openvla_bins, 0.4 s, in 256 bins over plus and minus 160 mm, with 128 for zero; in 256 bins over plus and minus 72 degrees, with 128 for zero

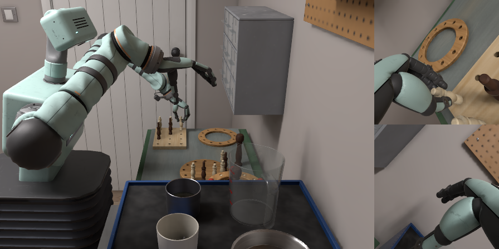R 16 -82 873, 43 80 43, 89 -46 -2, 81, tips 13 -10 103, 18 89 104, 3 90 105. L -28 -22 1669, 0 92 39, -99 -5 13, 11, tips 13 -26 104, 20 -49 105, 6 -50 105. Base. Camera 710, 0 -92 -39

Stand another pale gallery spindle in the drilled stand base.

128 128 128 128 128 128 255 128 128 128 128 128 128 128 128 128 129 114 119 128 128 128 0 128 127 128 128 129 128 128 129 128 128 128 128
